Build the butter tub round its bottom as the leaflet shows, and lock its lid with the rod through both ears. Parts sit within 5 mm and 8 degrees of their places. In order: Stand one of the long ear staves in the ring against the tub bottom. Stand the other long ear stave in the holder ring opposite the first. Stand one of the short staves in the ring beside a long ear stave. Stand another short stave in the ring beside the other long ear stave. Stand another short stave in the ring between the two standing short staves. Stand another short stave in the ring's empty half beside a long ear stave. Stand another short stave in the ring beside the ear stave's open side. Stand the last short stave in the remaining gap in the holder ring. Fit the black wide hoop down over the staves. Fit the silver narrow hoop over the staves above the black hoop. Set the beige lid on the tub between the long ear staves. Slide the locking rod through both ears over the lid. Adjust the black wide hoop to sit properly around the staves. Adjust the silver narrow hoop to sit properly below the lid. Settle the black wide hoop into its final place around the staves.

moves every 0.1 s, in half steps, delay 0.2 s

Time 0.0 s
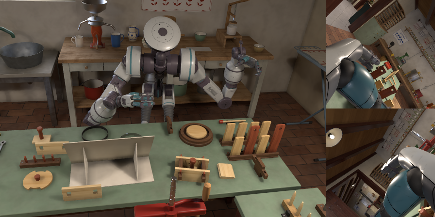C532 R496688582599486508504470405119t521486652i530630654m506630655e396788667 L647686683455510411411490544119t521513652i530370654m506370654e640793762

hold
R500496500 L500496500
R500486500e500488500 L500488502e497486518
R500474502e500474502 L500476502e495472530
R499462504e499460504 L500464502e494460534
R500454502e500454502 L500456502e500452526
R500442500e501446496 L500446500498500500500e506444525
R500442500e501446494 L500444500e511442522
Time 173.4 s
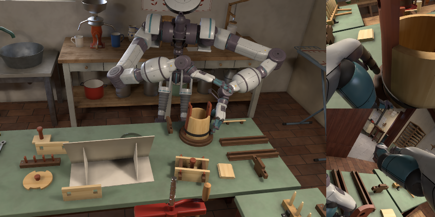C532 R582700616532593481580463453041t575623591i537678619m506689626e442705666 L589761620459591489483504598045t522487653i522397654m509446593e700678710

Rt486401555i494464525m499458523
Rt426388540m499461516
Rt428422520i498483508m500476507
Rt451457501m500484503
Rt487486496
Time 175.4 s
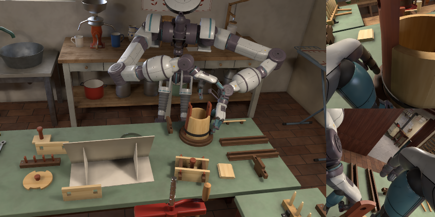C532 R583702617522596484594475478096t522501653i530617654m506617654e445695661 L589761620459591489483504598045t522487653i522397654m509446593e700678710

R502504502497486508500t500504500i500495500m500495500
R502502500497486510500t500504500i500495500m500495500
R502502500499486510500t500504500i500495500m500495500
R502502502499486508500t500504500i500495500m500495500
R502506502499486508500t500504500i500495500m500495500
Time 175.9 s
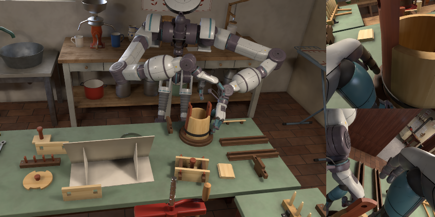C532 R583704617516597484598482488084t522506653i530610655m506610654e447693659 L589761620459591489483504598045t522487653i522397654m509446593e700678710

R502504502499486510500t500504500i500495500m500495500
R502502500499488510500t500504500i500495500m500495500
R502504502499488508500t500504500i500495500m500495500
R502506502499486508500t500504500i500495500m500495500
R502504502497486508500t500505500i500495500m500495500e513480491
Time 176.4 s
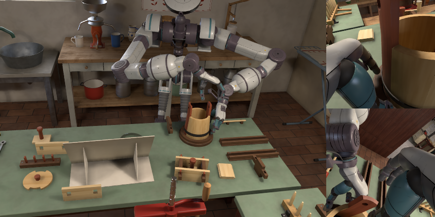C532 R583704617510598484600490501070t522512653i530602654m506602654e451689657 L589761619459591489483504598045t522487653i522397654m509446593e700678710

R502502500497486508500i500495500m500495500
R502504500499488508500t500505500i500495500m500495500
R502508502499490508500t500504500i500495500m500495500
R502508502499492506500t500505500i500495500m500495500
R500510500498494504500t500504500i500495500m500495500
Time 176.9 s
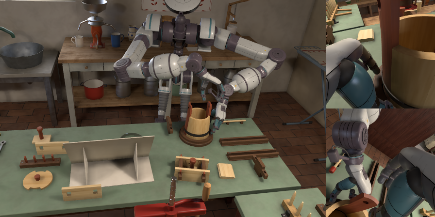C532 R584706618505598483599497513056t522518653i530594655m506595654e455685655 L589761620459591489483504598045t522487653i522397654m509446593e700678710

R500510500t500504500m500496500
R500508500t500504500
Rt500504500
Rt500504500i500497500m500499500
Rt500511498i500492499m500496499
